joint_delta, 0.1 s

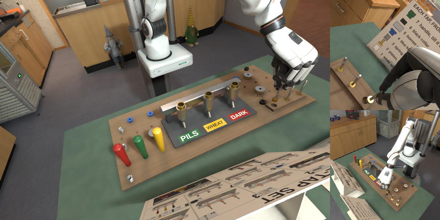R joints -18 25 91 -4 31 -13, 722 249 129, 1 0 -100, 94 35 1, 0, tips 21 55 177, 23 79 178, 9 63 94, -15 59 84, -31 58 76. Torso joints 462. Base. Camera 1019 -261 518, -69 16 -70, 36 92 -14

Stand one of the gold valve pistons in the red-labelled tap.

R519453510506547456500t501507498i501494498m500500500r500500500l500500500
